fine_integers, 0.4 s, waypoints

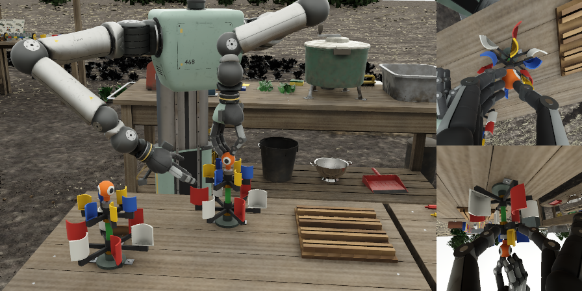R 385 -153 1003, 4 81 -59, -100 5 0, 32, tips 0 -26 145, 23 103 129, 0 24 147, -23 102 129. L 411 -35 1084, 1 -1 -100, 80 60 0, 13, tips 0 16 144, 23 -14 146, 0 -15 145, -23 -14 146. Base. Camera 1660 -600 1550, -87 37 -31, 39 92 1
38506,-15315,100272,-16054,16951,8150,3153,0,-2553,14470,2303,10257,12906,0,2370,14673,-2303,10208,12901,41073,-3549,108419,13946,27967,-130,1267,0,1564,14427,2303,-1371,14643,0,-1474,14528,-2303,-1364,14639,0,0,0

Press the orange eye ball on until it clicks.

38698,-15368,100189,-16078,17019,8153,3185,0,-2523,14466,2303,10252,12911,0,2370,14667,-2303,10172,12982,41004,-3521,106634,13986,28060,-134,0,0,1176,14321,2303,-1171,14543,0,-1471,14658,-2303,-1164,14539,8,4,-2
